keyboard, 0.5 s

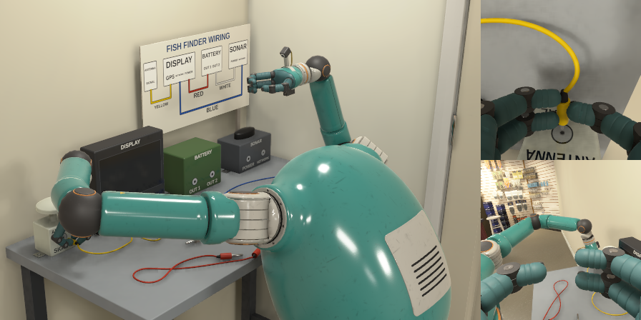R 48 480 1808, -73 7 -68, -67 6 74, 24, tips 0 -21 129, 12 20 130, -12 20 130. L -405 830 1613, -14 97 22, -64 9 -77, 5, tips 0 14 130, 12 -8 131, -12 -9 132. Base. Camera 869, 0 35 94, 100 -1 0

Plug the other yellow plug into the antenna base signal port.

L> a4 w4 x5
